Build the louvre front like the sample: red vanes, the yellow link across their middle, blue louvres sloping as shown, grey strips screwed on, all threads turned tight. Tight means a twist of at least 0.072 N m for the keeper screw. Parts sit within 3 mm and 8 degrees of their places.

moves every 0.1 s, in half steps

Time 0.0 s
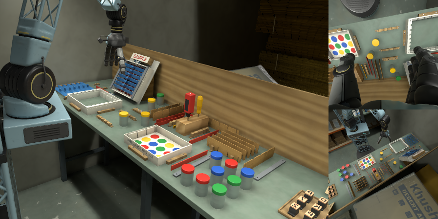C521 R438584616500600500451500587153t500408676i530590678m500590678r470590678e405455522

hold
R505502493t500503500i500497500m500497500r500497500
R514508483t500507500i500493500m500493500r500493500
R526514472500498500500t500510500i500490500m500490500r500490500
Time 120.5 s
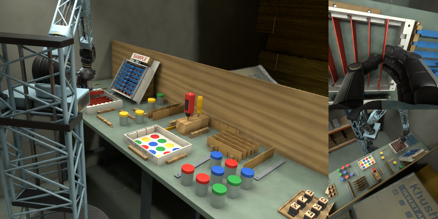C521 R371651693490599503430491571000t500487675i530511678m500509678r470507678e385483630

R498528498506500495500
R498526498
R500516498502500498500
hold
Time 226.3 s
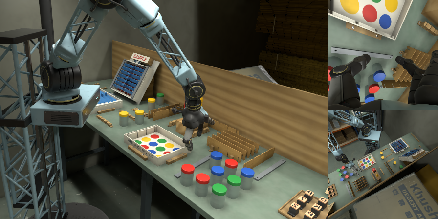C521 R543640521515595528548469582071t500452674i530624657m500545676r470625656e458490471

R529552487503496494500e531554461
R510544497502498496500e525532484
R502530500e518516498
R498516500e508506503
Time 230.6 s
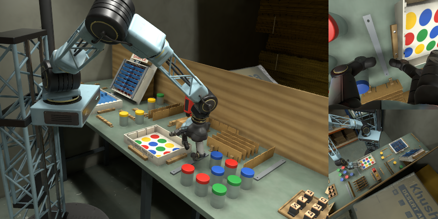C521 R536650514490597523455475586032t500470658i530623659m500525660r470623659e463511453

R486500483492452499500e506510495
R489510487494458501500r500504496e510514497
R493528489496470500500
R497540494498484500500
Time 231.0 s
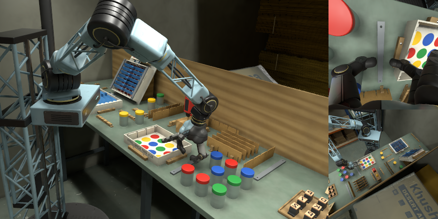C521 R533654510485598515430479568031t500472658i530623659m500526660r470622660e464514452

R500534498
R500520500
hold
hold
R500500500
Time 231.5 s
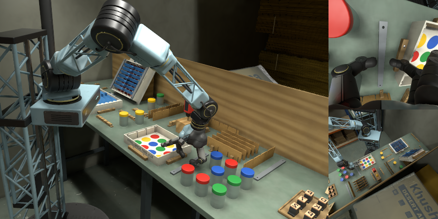C521 R533658510485598515429479568031t500472658i530623659m500526660r470622660e467517452

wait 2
R502510502
R502520502
R502524502500502500500
R502522502
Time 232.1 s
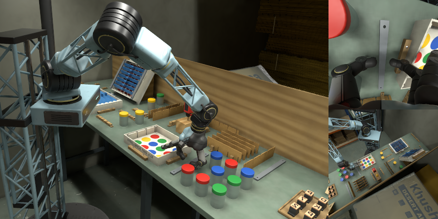C521 R533662511485598515430479568031t500472658i530623659m500526660r470622660e469519452

R500520502
R500518502
R500510500
R500504500
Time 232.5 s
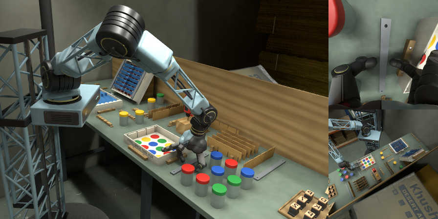C521 R534665511485598514430480568030t500472657i530623659m500526660r470622660e470521452

Rt500499501
hold
Rt500501501i500502498m500498500r500503497
Rt500504501m500495500
Rm500495500
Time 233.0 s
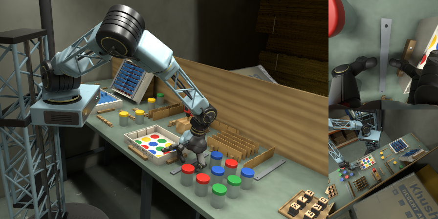C521 R534665511486598514430480568028t500473657i530622659m500524660r470621660e470521452

Rt500504501m500495500
Rt500503500m500495500
Rt500503500m500495500
Rt500503500m500495500
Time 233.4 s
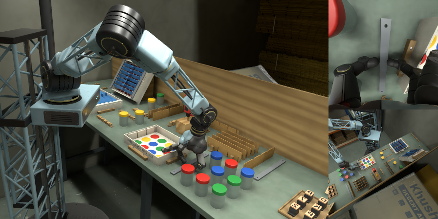C521 R534665511486598514430480568018t500477658i530622659m500518660r470621660e470521452

Rt500504500m500495500
Rt500504500m500495500
Rt500501499m500497498
Rt500505497i500499500m500489494r500501499
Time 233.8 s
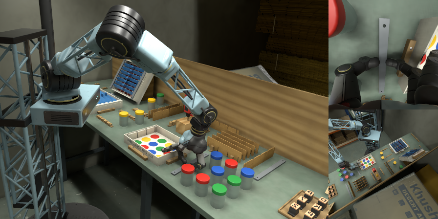C521 R534665511485598514430480568014t500479658i530622660m500516661r470621660e470521452

Rt500509494i500496503m500483489r500497503
Rt500511494i500493506m500481488r500493505
Rt500512494i500494505m500480488r500492506
Ri500494504r500492506
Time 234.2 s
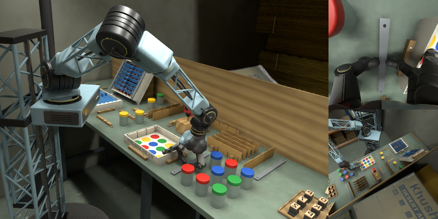C521 R534665511485598514430479568014t500479658i530614666m500516661r470613666e470521452

Ri500494504r500492505
Rr500493505
R502502498
R502496498i500496503r500496502
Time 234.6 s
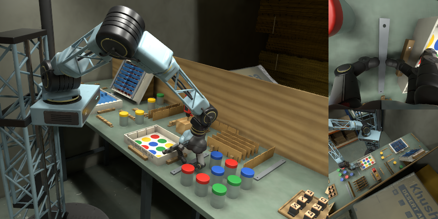C521 R533665511484598515430478568014t500479658i530612667m500515661r470608670e470521452

R502488498i500496503r500500499
R502478498
R500468498r500496502
R498448500r500492504
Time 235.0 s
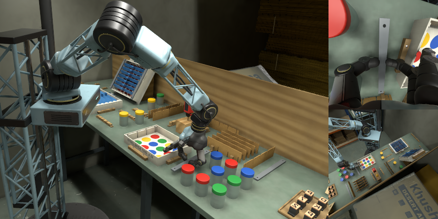C521 R533659511485598515430479568014t500479658i530609670m500515660r470604672e468518452

R498426502e468460503
R491400513r500494503e457444508
R474390526r500495502e449430517
R444416563e459428530
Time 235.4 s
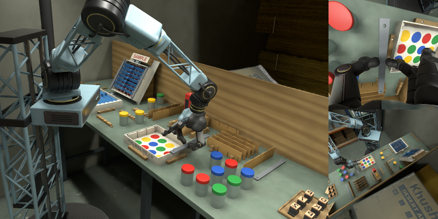C521 R530639515486598514430480569014t500479658i530608670m500515660r470596676e459506455

R416456596e474436541
R400486614500502500500e487444551
R398498618e497450556
R401500622e508458564
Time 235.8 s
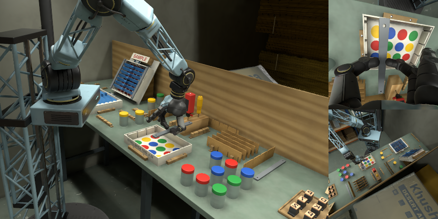C521 R509635538487598514431481569014t500479658i530608670m500515660r470594676e456493466

R407500625e519462571
R419502630500502502500e529470580
R432500635e541484577
R444500630e545494572
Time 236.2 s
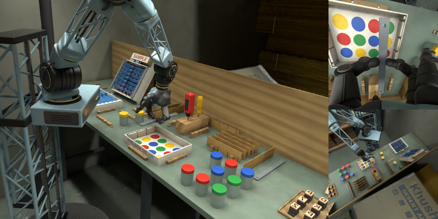C521 R493635566486598513431481570014t500479658i530608670m500515660r470594676e461485483

R449500623502500500500e543494576
R450500615e538492583
R448500611
R446500607502502500500
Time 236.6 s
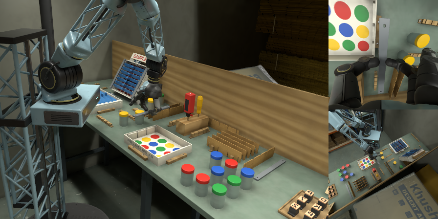C521 R482635589487598513432482571014t500479658i530608670m500515660r470594676e469483501

R433500599
R422500589
R415500580
R414500574
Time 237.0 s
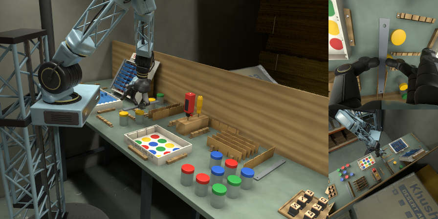C521 R466636608487598513432482571014t500479658i530608670m500515660r470594676e470479522

R416498570502502500500
R416498566
R419498564
R421500561
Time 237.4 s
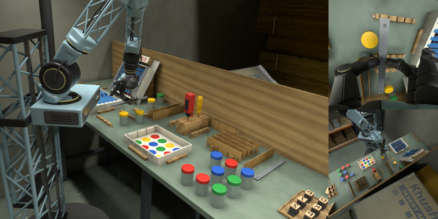C521 R448635622488598513433482572014t500479658i530608670m500515660r470594676e465475541

R423500561
R421498561e494506565
R421498561e513520555
R423500559500502500500e525530554
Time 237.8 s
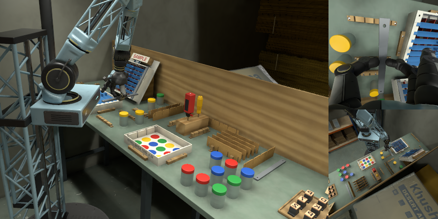C521 R432635635488598513433483572014t500479658i530608670m500515660r470594676e463476556

R419500562e529538558
R415500564e534544563
R416498566e517538571
R414498566502502502500e487522581
